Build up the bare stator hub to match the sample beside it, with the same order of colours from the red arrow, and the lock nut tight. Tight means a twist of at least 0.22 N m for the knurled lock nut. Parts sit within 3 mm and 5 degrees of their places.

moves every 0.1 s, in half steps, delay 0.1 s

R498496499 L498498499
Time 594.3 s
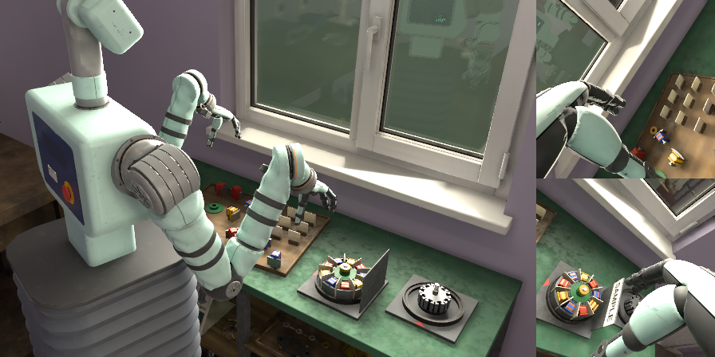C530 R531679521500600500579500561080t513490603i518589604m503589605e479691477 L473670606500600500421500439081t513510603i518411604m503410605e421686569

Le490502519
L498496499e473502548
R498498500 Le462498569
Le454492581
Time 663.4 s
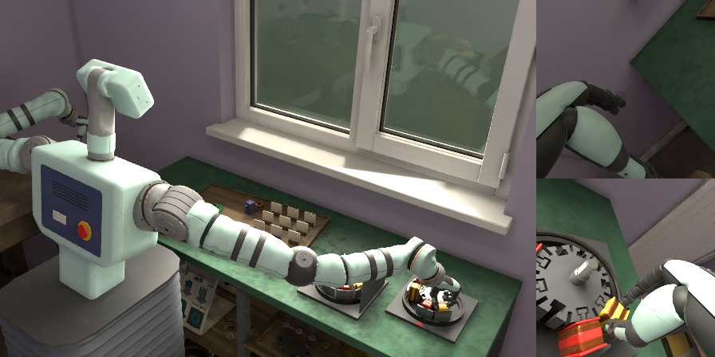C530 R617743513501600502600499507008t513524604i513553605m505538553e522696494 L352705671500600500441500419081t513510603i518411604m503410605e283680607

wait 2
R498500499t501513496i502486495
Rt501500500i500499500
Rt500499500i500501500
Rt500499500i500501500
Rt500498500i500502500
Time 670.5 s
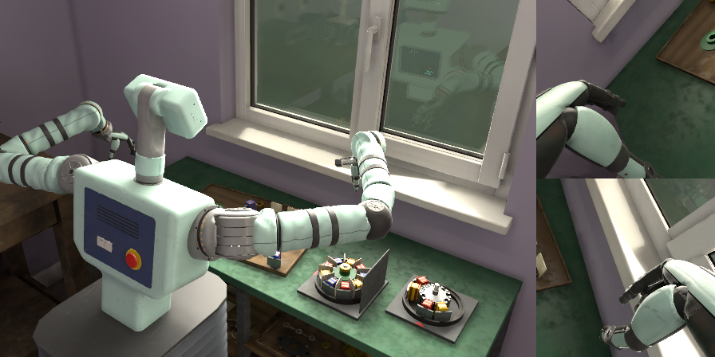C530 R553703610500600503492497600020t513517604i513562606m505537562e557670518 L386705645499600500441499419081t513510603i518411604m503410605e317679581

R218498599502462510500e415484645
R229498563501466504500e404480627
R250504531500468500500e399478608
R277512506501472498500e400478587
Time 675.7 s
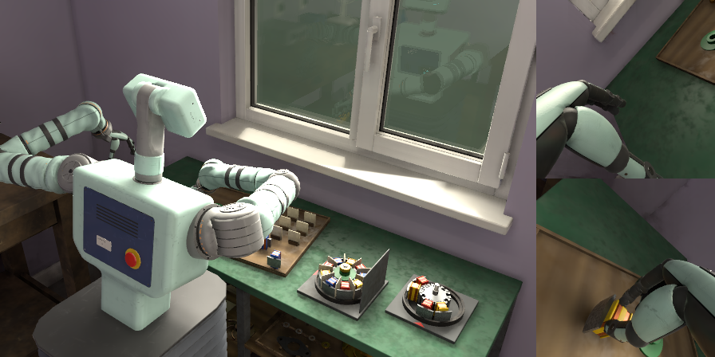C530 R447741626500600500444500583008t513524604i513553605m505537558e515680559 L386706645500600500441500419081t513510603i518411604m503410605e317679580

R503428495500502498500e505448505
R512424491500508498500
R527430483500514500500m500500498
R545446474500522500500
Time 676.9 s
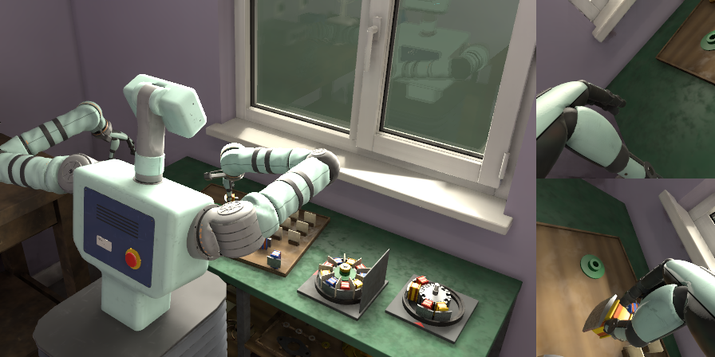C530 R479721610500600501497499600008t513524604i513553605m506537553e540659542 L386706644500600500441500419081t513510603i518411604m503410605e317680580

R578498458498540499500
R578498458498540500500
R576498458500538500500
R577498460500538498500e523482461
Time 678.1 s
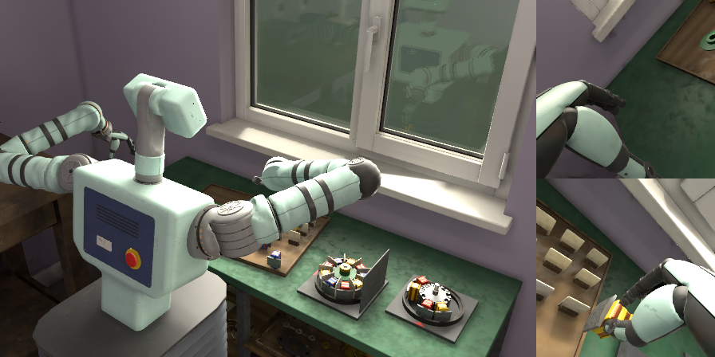C530 R529721585500600500574500567008t513524604i513553605m506537553e557651513 L386706644500600500441500419081t513510603i518411604m503410605e317680580

R579498460500540498500
R577498460500540500500
R576496458498538500500
R576494458498538499500
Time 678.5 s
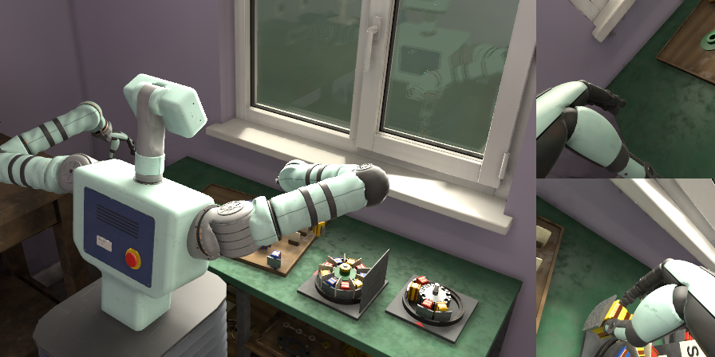C530 R546721576499600500591500542008t513524604i513553605m506537553e559650503 L386706644500600500441500419081t513510603i518411604m503410605e317680580

R575488461500538498500
R571476462500536498500
R567464463500534498500
R566456465500534500500
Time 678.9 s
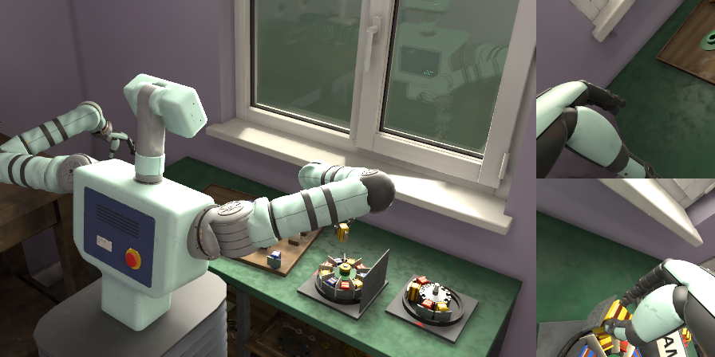C530 R562717568500600500599500516008t513524604i513553605m506537553e560648495 L386706644500600500441500419081t513510603i518411604m503410605e317680580

R566456465500534500500
R566456465500532498500
R567458465500532498500
R571474464500536498500e496488493
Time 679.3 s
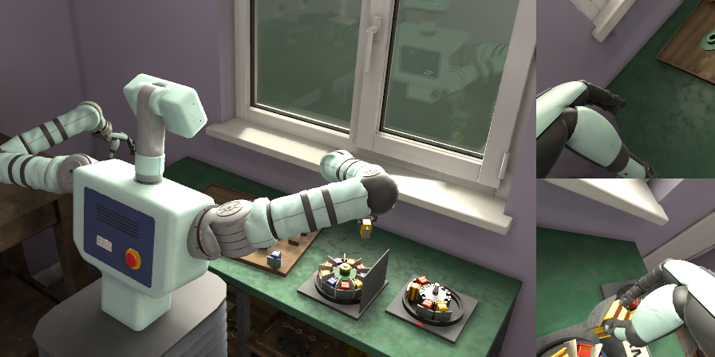C530 R577708561500600500600500491008t513524604i513553605m506537553e559645490 L386705644500600500441500419081t513510603i518411604m503410605e317679580

R573490461500538500500
R575494461500538500500
R575498461500536498500
R573504461500536498500
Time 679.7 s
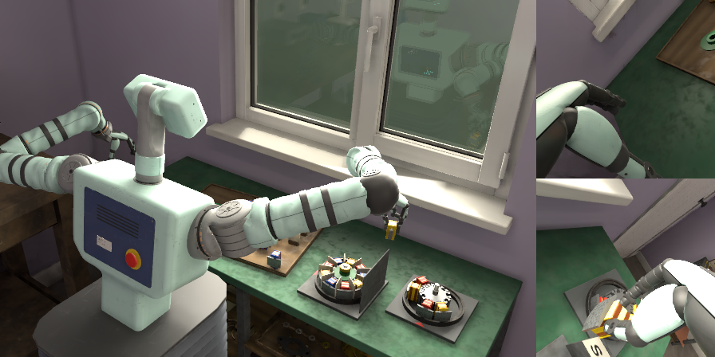C530 R593706553499600500593501463008t513524604i513553605m506537553e559645489 L386705644500600500441500419081t513510603i518411604m503410605e317680580

R572510459500538498500
R569522462500536498500
R566532465500534498500
R566538465500532498500
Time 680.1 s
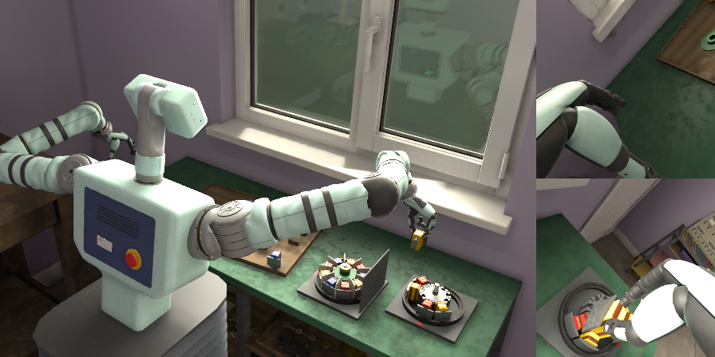C530 R609711545499600500579501439008t513524604i513553605m506537553e560649493 L386705644500600500441500419081t513510603i518411604m503410605e317680580

R564538466500532498500
R560536469500530498500
R553532472500526498500
R540530478500520498500
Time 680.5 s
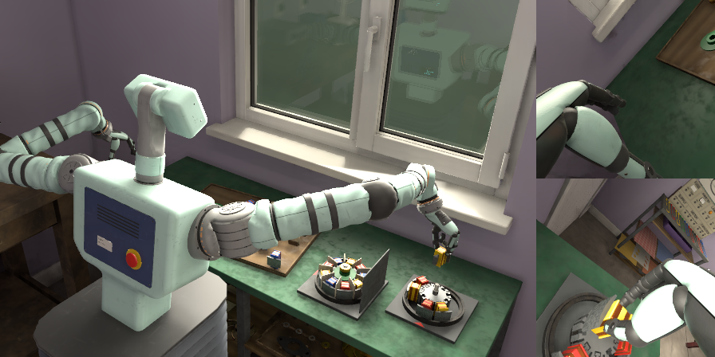C530 R623719538499600500562501422008t513524604i513553605m506537553e561658502 L386705644500600500441500419081t513510603i518411604m503410605e317680580

R529530483500514498500
R514532490
R503530497500502498500
R498516500
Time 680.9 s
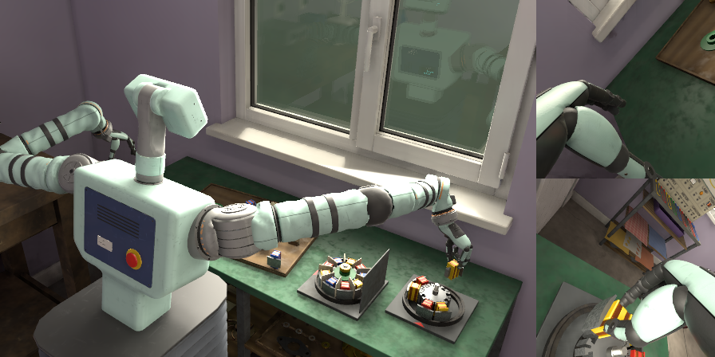C530 R629727535499600500555500416008t513524604i513553605m506537553e561664507 L386705644500600500441500419081t513510603i518411604m503410605e317680580

hold
hold
hold
hold
hold
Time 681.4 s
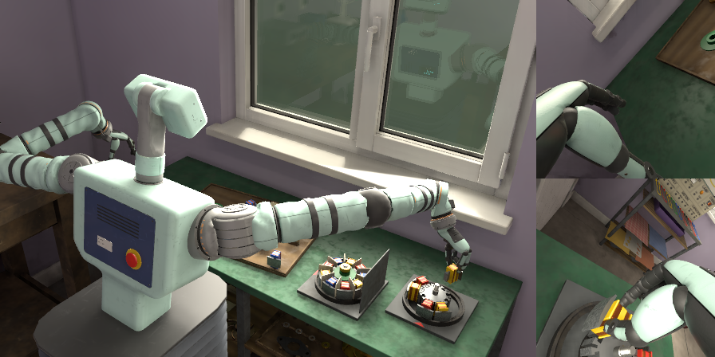C530 R628728535499600499555500416008t513524604i513553605m506537553e561665507 L386705644500600500441500419081t513510603i518411604m503410605e317680580

R496498499
hold
hold
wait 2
R500502498
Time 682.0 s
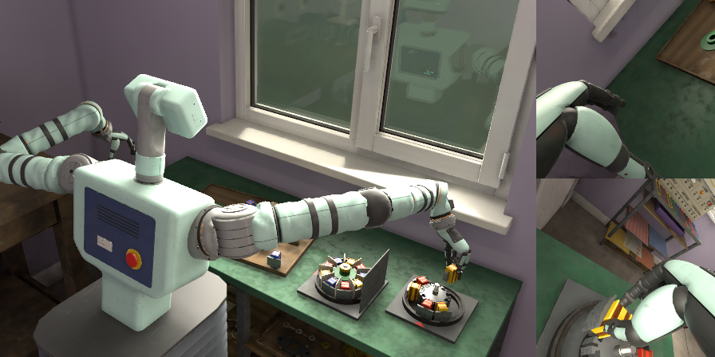C530 R628728535499600499555500416008t513524604i513553605m506537553e561665507 L386705644500600500441500419081t513510603i518411604m503410605e317680580

R500506498498500500500
R498506499
R498504499499498502500
R498504499499498502500
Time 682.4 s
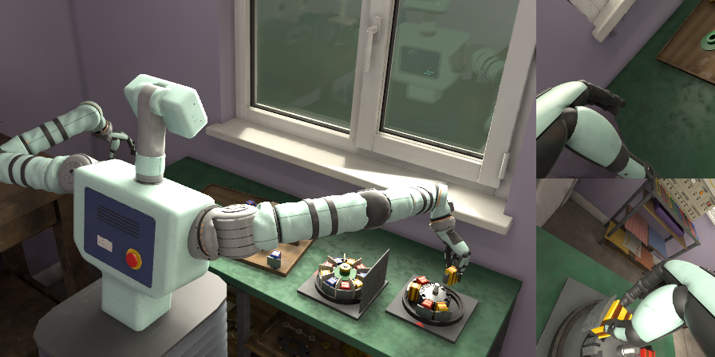C530 R628730535498600498555499417008t513524604i513553605m506537553e561667508 L386705644500600500441500419081t513510603i518411604m503410605e317680580

R498504499498500500500
R500506498496500501500
R498506499
R498506499
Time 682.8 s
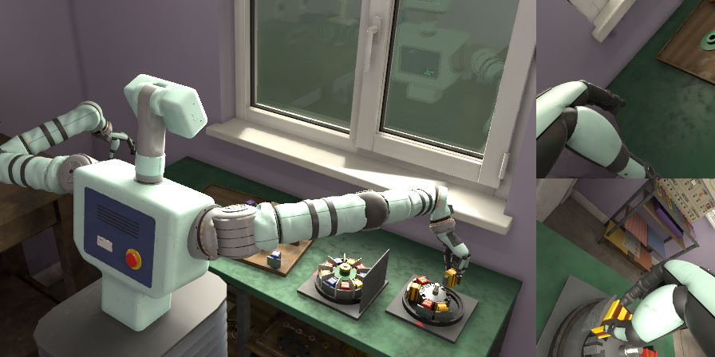C530 R628733535497600496555498417008t513524604i513553605m506537553e560669510 L386705644500600500441500419081t513510603i518411604m503410605e317680580

R499506496
R497506497
R498506499
R498508499
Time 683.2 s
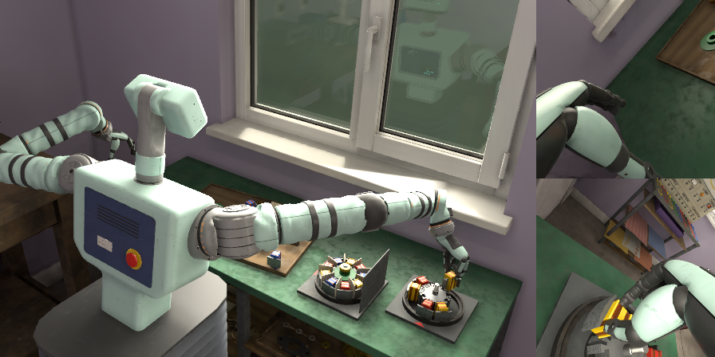C530 R628735535497600496555498417008t513524604i513553605m506537553e560670511 L386705644500600500441500419081t513510603i518411604m503410605e317680580

R498508499
R497506497
R499506496
R500506498
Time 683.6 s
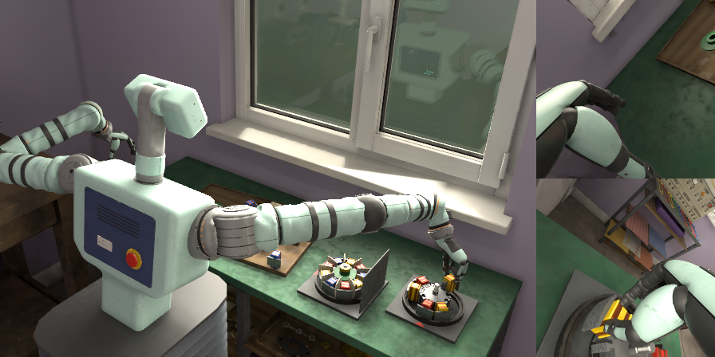C530 R628737535497600496555498417008t513524604i513553605m506537553e560672511 L386705644500600500441500419081t513510603i518411604m503410605e317680580

R498506499
R497508497
R498508499
R498506499
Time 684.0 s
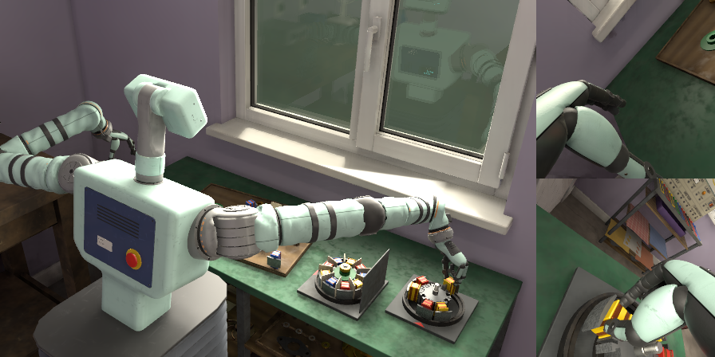C530 R628740535497600496555498417008t513524604i513553605m506537553e559674512 L386705644500600500441500419081t513510603i518411604m503410605e317680580

R498506499
R498506499
R497508497
R497508497
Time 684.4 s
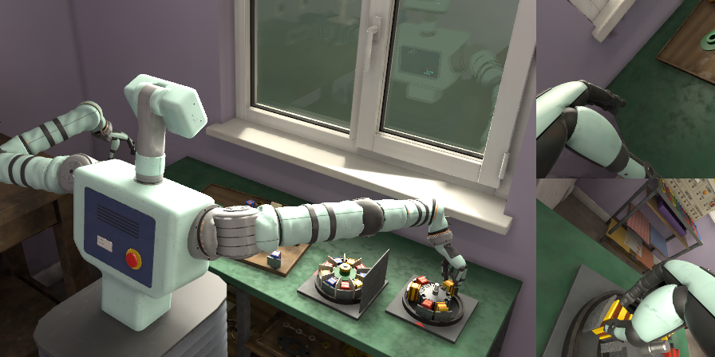C530 R628742535497600496555498417008t513524604i513553605m506537553e559676513 L386705644500600500441500419081t513510603i518411604m503410605e317680580

R498504499
R498500499
hold
hold
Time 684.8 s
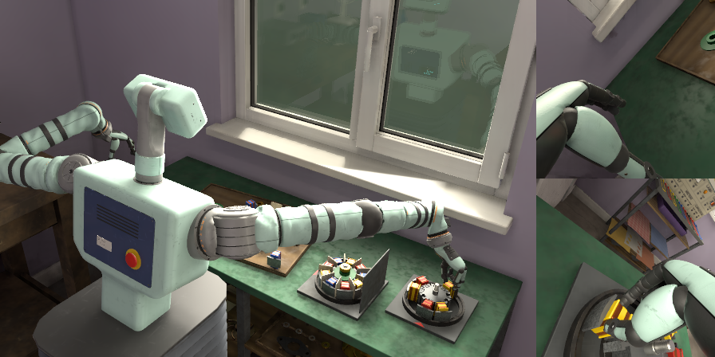C530 R628743535497600496555498417008t513524604i513553605m506537553e559677513 L386706644500600500441500419081t513510603i518411604m503410605e317680580

R500496498
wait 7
R498498499t502518494i503482494m500501500
R498500499t501506499i501495499m500501500
Rt500499500i500501500m500499500
Rt500498500m500499500
Rt500498500i500501500
R499496496t500498500i500501500
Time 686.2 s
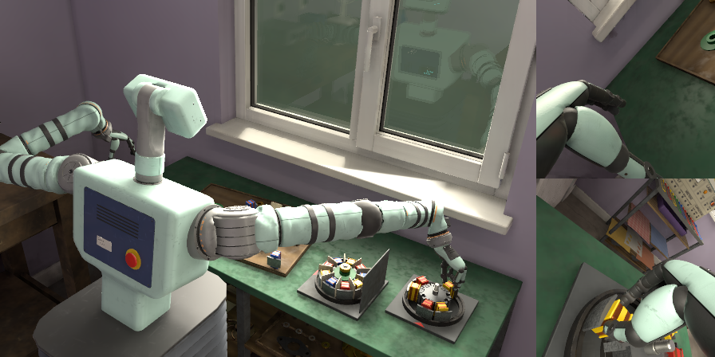C530 R628743535498600496555498417011t513522604i512555606m506537553e559677514 L386706644500600500441500419081t513510603i518411604m503410605e317680580

R497478497t500498500
R497456497t500498500i500502500
R497434497t500495500i500506500m500500504
R498418499t500496500m500500505
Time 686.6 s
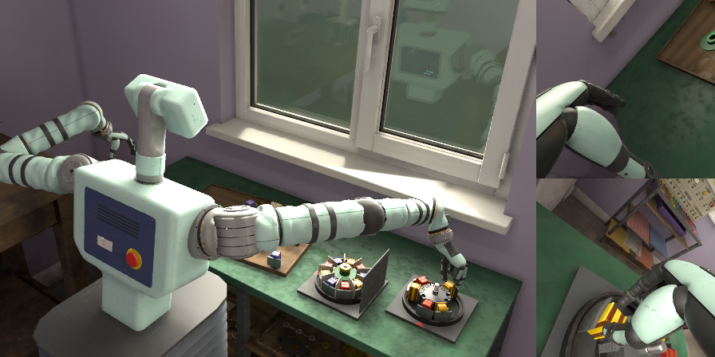C530 R628737535498600496555498417014t513520604i512557606m506537553e560671510 L386705644500600500441500419081t513510603i518411604m503410605e317680580

R498412499m500500507
R500410498m500500505
R499410496m500500504
R497418497
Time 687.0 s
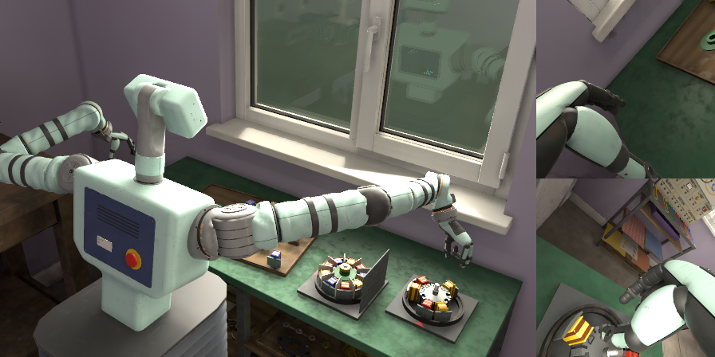C530 R628718535498600496555498417020t513517604i512562606m506536560e560660507 L386705644500600500441500419081t513510603i518411604m503410605e317680580

R498448499
hold
hold
hold
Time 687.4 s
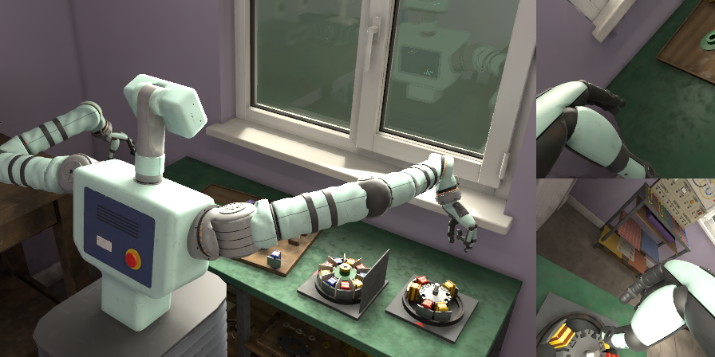C530 R628709535498600496555498417020t513516604i512562606m506536562e560658507 L386705644500600500441500419081t513510603i518411604m503410605e317680580

hold
hold
R496498501500498500500
R490500517501490506500
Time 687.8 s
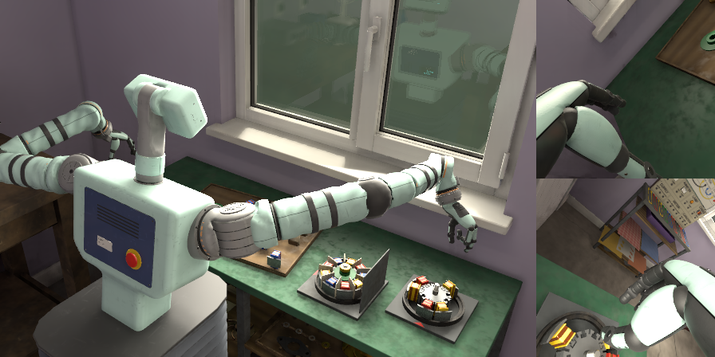C530 R628710535497600496556498417020t513516604i512562606m506536562e560658507 L386705644500600500441500419081t513510603i518411604m503410605e317680580

R478506545505476511500e495496522
R464514579507460519500e489498530
R445516609508444525500e490504542
R422520635510428531500e487510548
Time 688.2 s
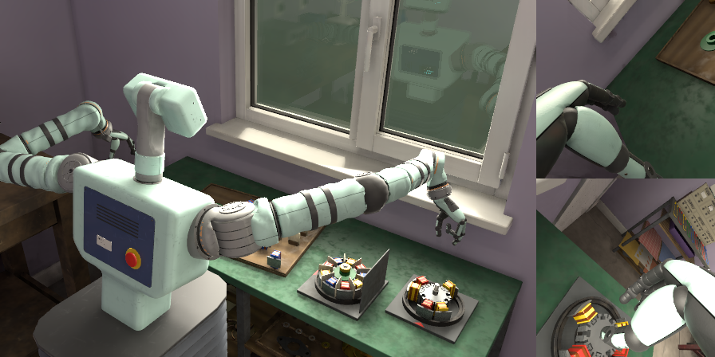C530 R620713552485599497577510437020t513516604i513562606m506536562e558658512 L386706644500600500441500419081t513510603i518411604m503410605e317680580

R401516657512412532500e479500557
R377516667512400532500e473502564
R351510671514388532500e467504568
R330504670517378529500e463506567
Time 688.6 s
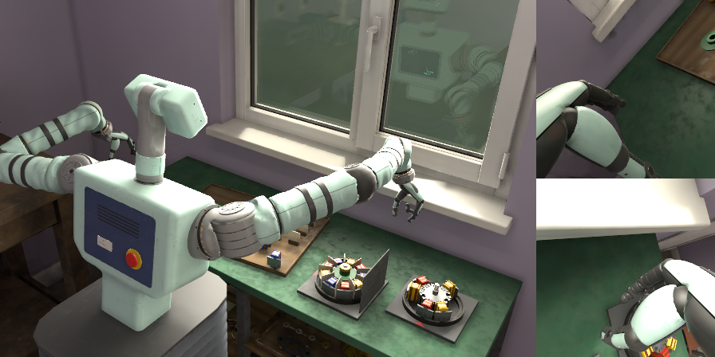C530 R593717588467593485594534505020t513516604i513562606m506536562e553658525 L386705644500600500441500419081t513510603i518411604m503410605e317680580

R313496660520374524500e457504566
R301492644523372517500e454510563
R293486628528374512500e450506562
R296484607531380507500e449506558
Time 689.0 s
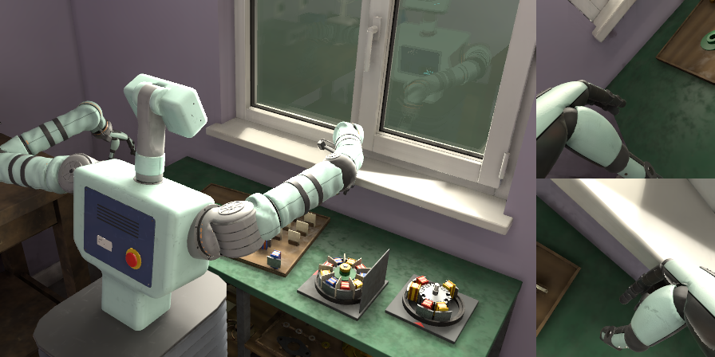C530 R551716620478593470543537583020t513516604i513562606m506536562e543658540 L386706645500600500441500419081t513510603i518411604m503410605e317680580

R301480587534388504500e449506550
R315478567535400501500e451506543
R333476550535414500500e454506538
R356480534531428501500e460508529
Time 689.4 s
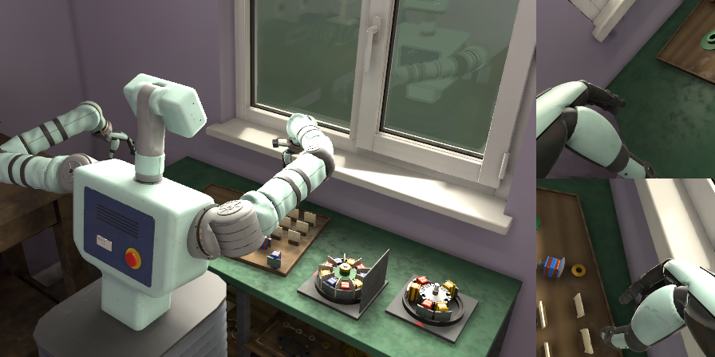C530 R511712636497599484471515595020t513516604i513562606m506536562e532659550 L386706645500600500441500419081t513510603i518411604m503410605e317679580

R384482523527442501500e467508523
R413484514523458500500e475506516
R446488505515474500500e484506510
R477492500506488500500
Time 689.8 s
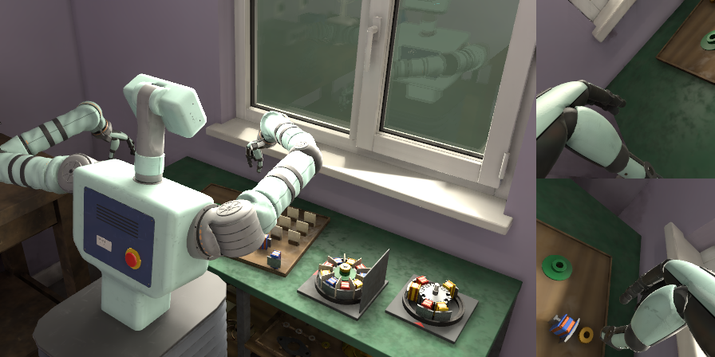C530 R492710641500600499441501581020t513516604i513562606m506536562e526659553 L386706645500600500441500419081t513510603i518411604m503410605e317680580

hold
R499496496
hold
hold
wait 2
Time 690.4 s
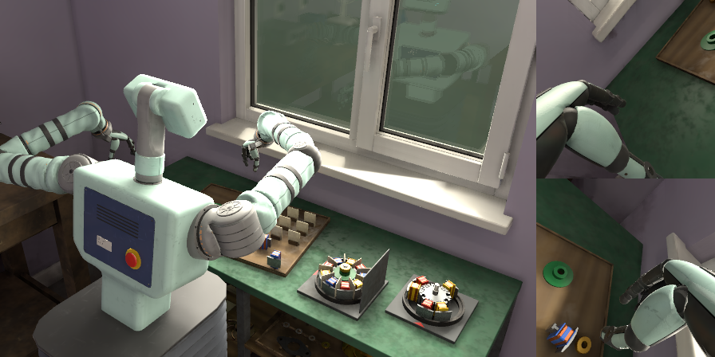C530 R491710641500600500440500580020t513516604i513562606m506536562e526659553 L386706644500600500441500419081t513510603i518411604m503410605e317680580

R503496495
hold
hold
R501502496
R501520496
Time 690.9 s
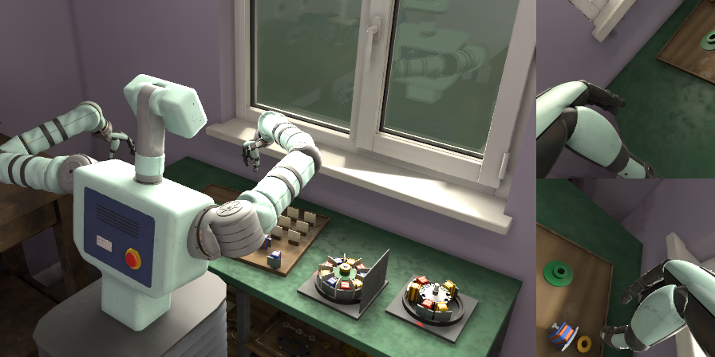C530 R491710641500600500440500580020t513516604i513562606m506536562e527659553 L386706644500600500441500419081t513510603i518411604m503410605e317680580

R500540498
R500550498
R501552496
R501552496
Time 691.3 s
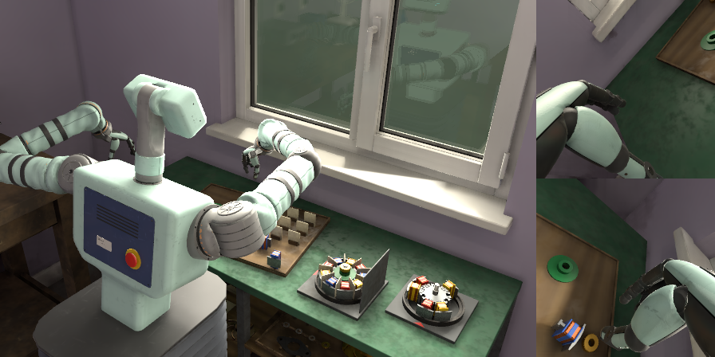C530 R491719641500600499440501580020t513516604i513562606m506536562e527666554 L386706645500600500441500419081t513510603i518411604m503410605e317680580

R499552496502500500500
R499552496
R501548496e491528504
R501528498
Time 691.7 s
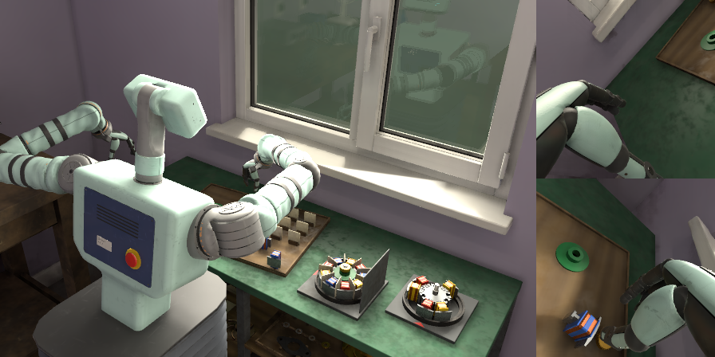C530 R491731641500600500440500580020t513516604i513562606m506536562e526673554 L386706644500600500441500419081t513510603i518411604m503410605e317680580

hold
hold
hold
R499516496500498502500
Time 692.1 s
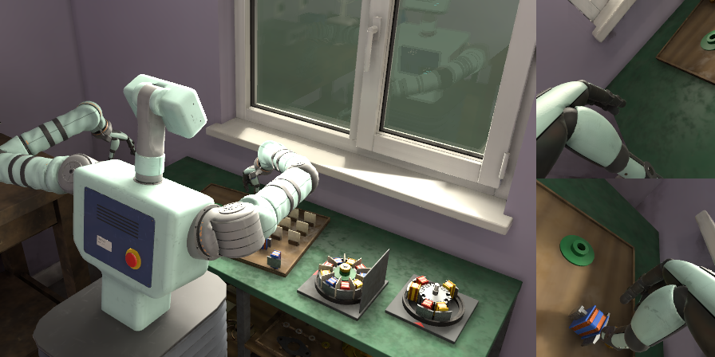C530 R491734641500600500440500580020t513516604i513562606m506536562e525673555 L386706644500600500441500419081t513510603i518411604m503410605e317680580

R497534497500494502500
R499534496
R499528496t500502500i500498499
R501522496t501505500i501493499
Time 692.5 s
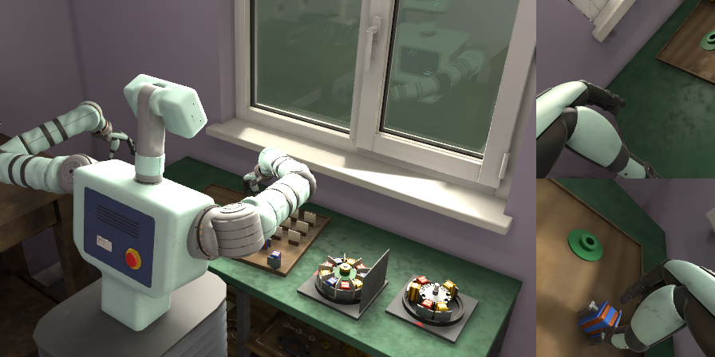C530 R491742641499600500438500579020t513517604i513562605m506536562e524680555 L386706645500600500441500419081t513510603i518411604m503410605e317680580

R501512496t500502500i500497500
Rt500504500i500496500
R500498498t500504500i500497500
R500498498i500495500
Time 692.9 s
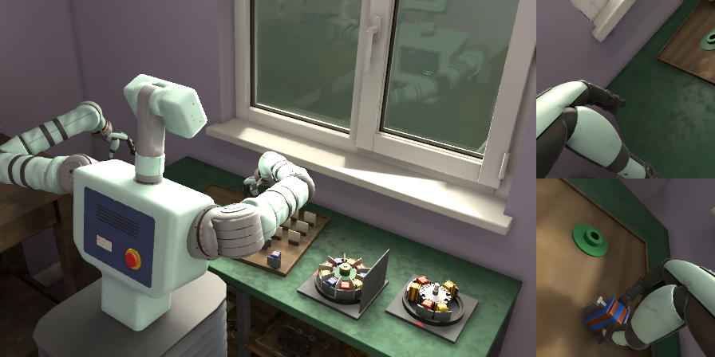C530 R491744641499600500438500579013t513521604i513557605m506536562e523681555 L386706644500600500441500419081t513510603i518411604m503410605e317680580

Rt500504500i500496500
Rt499500500i500499500
Rt500510497i501491497m500500499
Rt502520494i503481493m500500497
Rt503526490i504476489
R501494496m500500497
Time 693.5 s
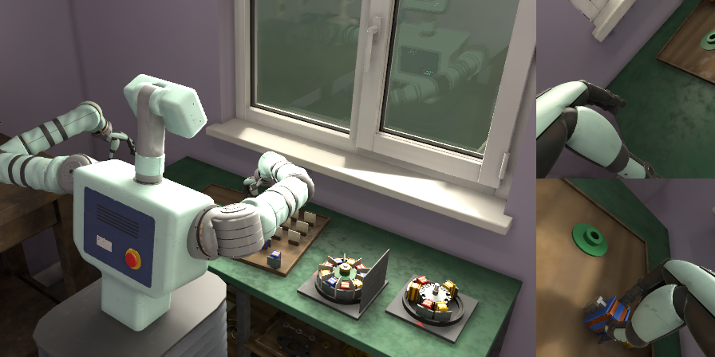C530 R491744641499600500438500579008t513524604i513554605m506536560e523681555 L386706645500600500441500419081t513510603i518411604m503410605e317680580

R501480496t503525490i504475489m500500497
R499462496
R499442496m500500497
R503426495e510452498
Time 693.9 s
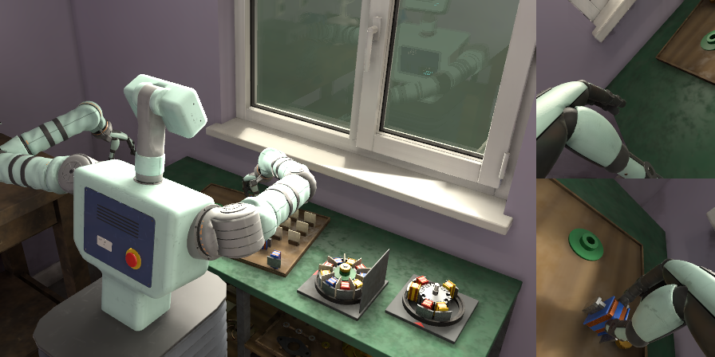C530 R491737641500600500438500579008t512525604i514554605m506537556e525677554 L386706645500600500441500419081t513510603i518411604m503410605e317680580

R515424484500504500500
R530430470500510500500t504525490m500500498
R548446453500516500500
R565462436500520500500
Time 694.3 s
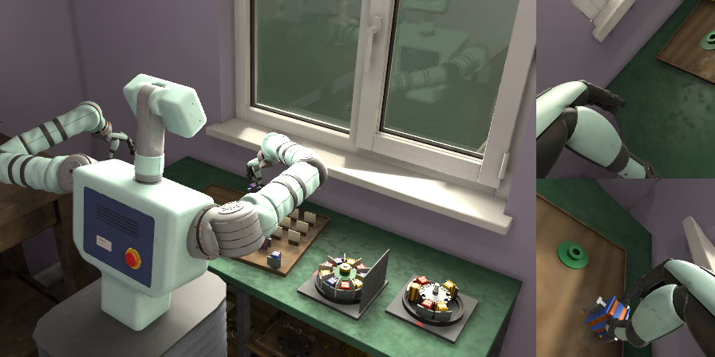C530 R497723635500600501444499583008t513525604i513553605m506537554e534664548 L386706645500600500441500419081t513510603i518411604m503410605e317680580

R577480427500522500500i504476489m500501499
R582492424498524500500e559462430
R583496421498526500500e551460425
R581496420498526500500e547468422
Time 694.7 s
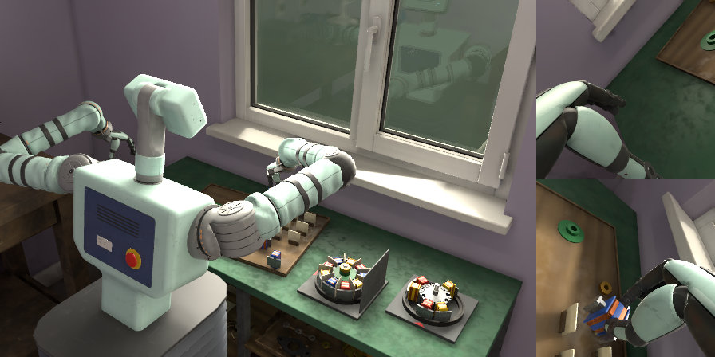C530 R514721620501600501460499592008t514525604i513553605m506537553e548654532 L386706644500600500441500419081t513510603i518411604m503410605e317680580

R583498420498526500500e540474422
R583498421498528500500e534476421
R583498421498528500500e530482420
R583500420498526500500e526490421
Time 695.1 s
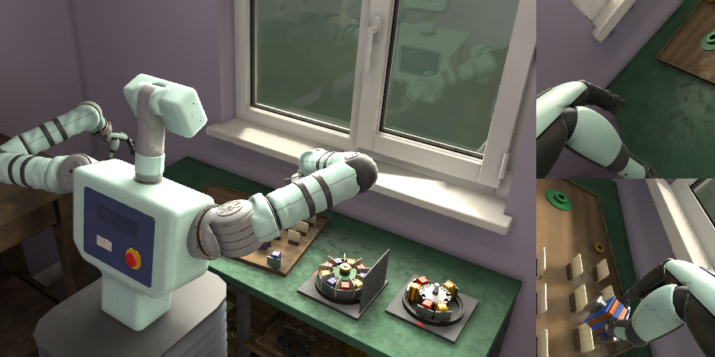C530 R532721603500600501480499598008t514525604i513553605m506538553e556649514 L386706644500600500441500419081t513510603i518411604m503410605e317680580

R583498421498526500500e521492419
R583498421500526500500e516498422
R583498420500526500500e510494417
R581496420498526500500
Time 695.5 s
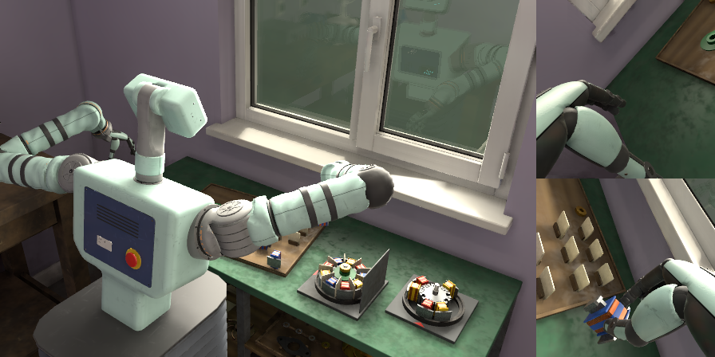C530 R551721586500600501499499600008t514525604i513553605m506538553e560647495 L386706644500600500441500419081t513510603i518411604m503410605e317680580

R582484424498526499500
R581470426498524499500
R575456428500524500500
R573446430500524500500
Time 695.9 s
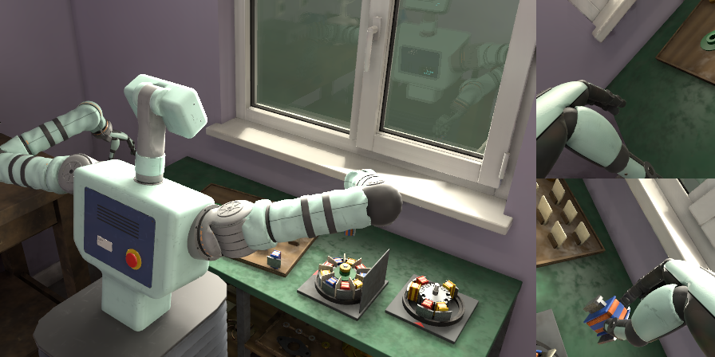C530 R568716570500600501518499598008t514525604i513553605m506538553e559646478 L386705644500600500441500419081t513510603i518411604m503410605e317680580

R574446432500524498500
R575454430498524499500
R579472427498524500500
R582488424500526500500
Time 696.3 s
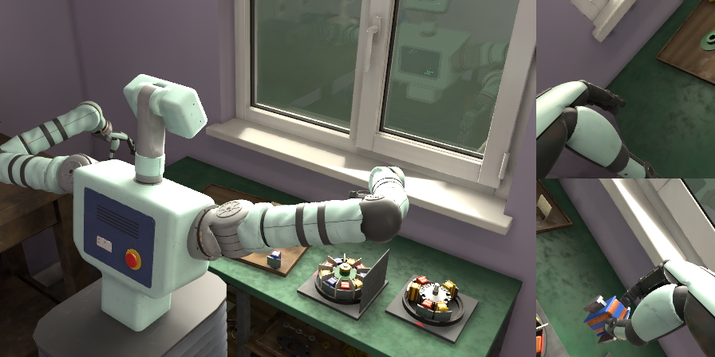C530 R585707555500600501535499594008t514525604i513553605m506538553e555646464 L386705644500600500441500419081t513510603i518411604m503410605e317680580

R582500424500526500500
R580506424500526498500
R577524427500526498500
R573542430498524499500
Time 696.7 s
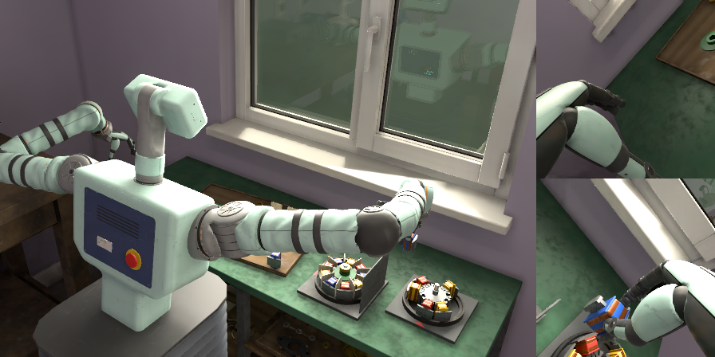C530 R603710538500600501553499585008t514525604i513553605m506538553e553648458 L386705644500600500441500419081t513510603i518411604m503410605e317680580

R570550433500522500500
R570548435500522500500t501525490
R567538438500522498500e508504515
R560526442500520498500
